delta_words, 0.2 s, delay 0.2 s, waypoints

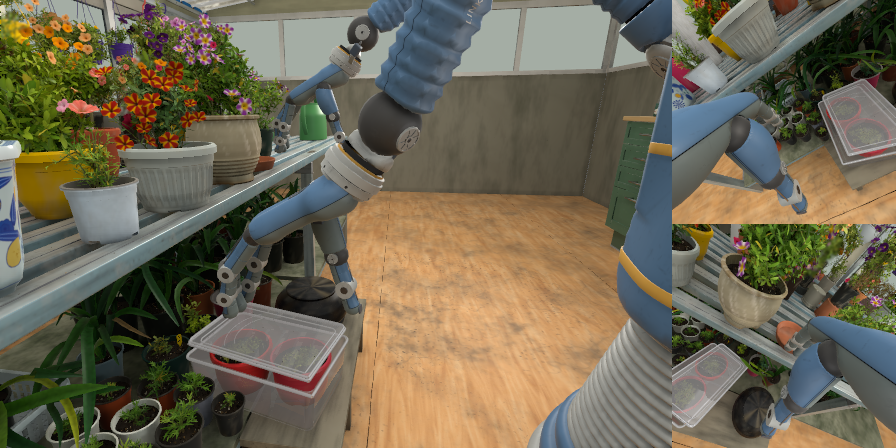R -70 95 1046, 1 100 1, -98 1 22, 154, tips 26 -17 196, 37 167 198, 7 168 200, -22 168 194. L -68 295 539, 0 100 0, 99 0 -16, 154, tips 26 17 196, 37 -167 198, 7 -168 200, -22 -169 194. Camera 712, 0 30 95, 100 1 0

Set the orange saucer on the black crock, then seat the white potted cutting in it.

R left 71 up 1 away 10 tipleft 2t500500500r500500500 L right 0 tipaway 0
